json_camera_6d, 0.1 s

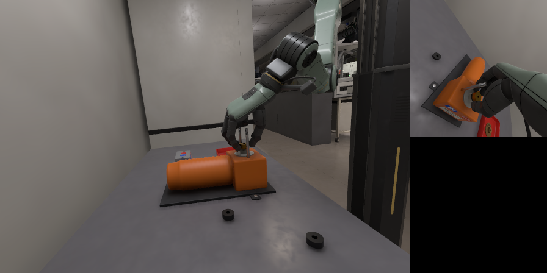R 115 19 536, 9 85 51, -99 10 1, 24, tips 19 35 148, 31 78 149, 8 78 149, -13 48 72. Camera 260, -10 -98 -19
{"arm": {"position": [0.115, 0.019, 0.536], "rotation": [0.043, 0.511, -0.858, -0.995, 0.102, 0.011], "gripper": 0.024, "thumb": [0.019, 0.035, 0.148], "index": [0.031, 0.078, 0.149], "middle": [0.008, 0.078, 0.149], "ring": [-0.013, 0.048, 0.072]}}

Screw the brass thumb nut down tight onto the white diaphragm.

{"arm": {"position": [0.115, 0.019, 0.537], "rotation": [0.357, 0.465, -0.810, -0.934, 0.157, -0.321], "gripper": 0.022, "thumb": [0.018, 0.037, 0.148], "index": [0.031, 0.078, 0.149], "middle": [0.008, 0.077, 0.149], "ring": [-0.013, 0.048, 0.072]}}
